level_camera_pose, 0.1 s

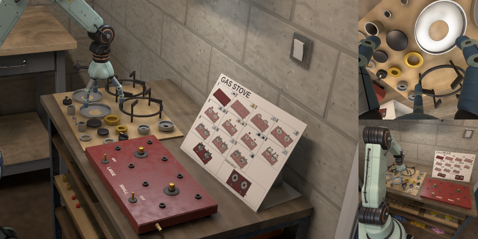R -231 887 1862, 0 100 0, 59 0 80, 137, tips 0 -77 146, 66 39 147, -66 39 147. Base. Camera 988, 3 46 89, 100 -7 0
R442722716500600500559500580137t500500500i500500500m500500500 B500500500

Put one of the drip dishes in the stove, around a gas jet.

R438725722500600500539500592138t500500501
